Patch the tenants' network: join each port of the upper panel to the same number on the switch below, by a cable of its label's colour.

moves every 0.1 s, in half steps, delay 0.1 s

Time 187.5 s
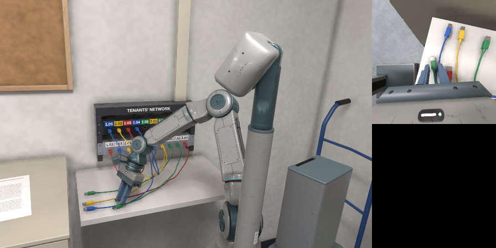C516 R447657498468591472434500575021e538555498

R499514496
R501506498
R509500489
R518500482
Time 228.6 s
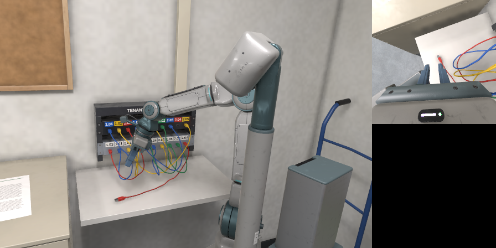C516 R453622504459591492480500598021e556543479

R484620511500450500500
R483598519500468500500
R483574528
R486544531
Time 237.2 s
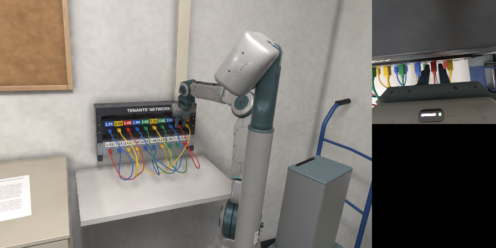C516 R500607595484590540593500537021e561556500

R510464476e509486481
R519442451
R531430427
R538426408
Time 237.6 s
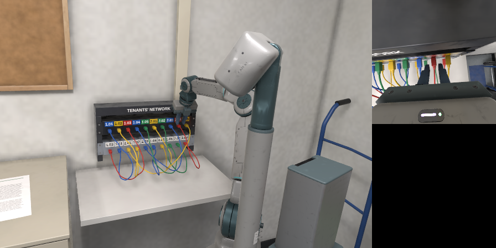C516 R502600590484590540593501537021e563553495

R539432404498500499528
R534444414e503458399
R528456430e496468412
R519470451e490478434
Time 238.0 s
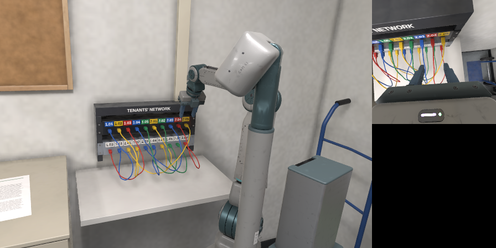C516 R509586571484590540593500537049e565542474

R512482470e489488455
R506492486500498500500e494496479
Re500500492
R500498500500500500500
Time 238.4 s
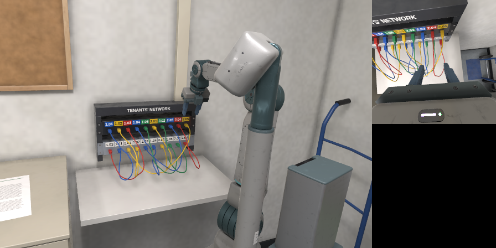C516 R512582564484590540593500537049e563539463

hold
R500500500
hold
hold
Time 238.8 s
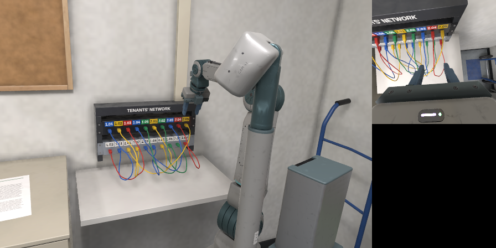C516 R512582563484590540593500537049e563539463

hold
hold
hold
hold
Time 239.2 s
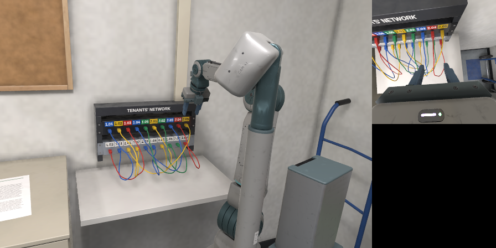C516 R512582563484590540593500537049e563539463

hold
hold
hold
hold
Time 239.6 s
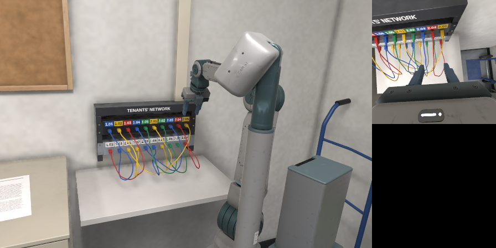C516 R512582563484590540593500537049e563539463

done
